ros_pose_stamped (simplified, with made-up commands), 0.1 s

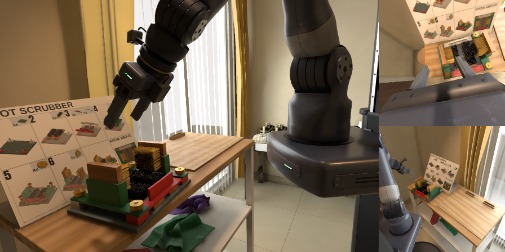R 529 104 242, 57 -31 -76, -47 -88 1, 70. Base. Camera 417 587 314, -4 -98 -20, -100 5 -6
pose: {position: {x: 0.5295, y: 0.1038, z: 0.2421}, orientation: {x: 0.910, y: -0.228, z: 0.336, w: 0.088}}
gripper: {position: 0.0696}
base: {forward: 0.0000, left: 0.0000, turn_left: 0.000}

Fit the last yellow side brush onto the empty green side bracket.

pose: {position: {x: 0.5258, y: 0.1053, z: 0.2486}, orientation: {x: 0.910, y: -0.228, z: 0.335, w: 0.089}}
base: {forward: 0.0000, left: 0.0001, turn_left: 0.000}
